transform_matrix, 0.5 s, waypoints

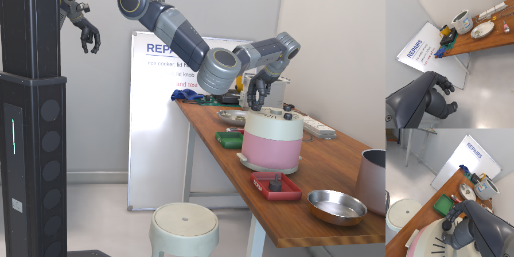R 432 -448 211, -1 -1 -100, 68 73 -1, 32, tips 15 24 124, 23 71 126, 6 70 125, -10 40 66, -21 39 59. L 386 310 314, 0 0 -100, -100 9 0, 23, tips 15 -28 124, 24 -66 126, 7 -66 125, -10 -40 66, -22 -39 60. Base. Camera -731 -883 460, 83 48 -28, 52 -85 9
right matrix: -0.734 0.679 -0.006 0.432 0.679 0.734 -0.008 -0.448 -0.001 -0.010 -1.000 0.211; gripper: 0.032; thumb: 0.015 0.024 0.124; index: 0.023 0.071 0.126; middle: 0.006 0.070 0.125; ring: -0.010 0.040 0.066; little: -0.021 0.039 0.059
left matrix: -0.089 -0.996 0.000 0.386 -0.996 0.089 -0.001 0.310 0.001 0.000 -1.000 0.314; gripper: 0.023; thumb: 0.015 -0.028 0.124; index: 0.024 -0.066 0.126; middle: 0.007 -0.066 0.125; ring: -0.010 -0.040 0.066; little: -0.022 -0.039 0.060
base: 0.000 0.000 0.000

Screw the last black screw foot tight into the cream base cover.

right matrix: -0.999 0.034 -0.002 0.434 0.034 0.999 -0.005 -0.449 0.002 -0.005 -1.000 0.208; thumb: 0.015 0.023 0.124; index: 0.023 0.070 0.126; little: -0.021 0.039 0.060
left little: -0.021 -0.039 0.060
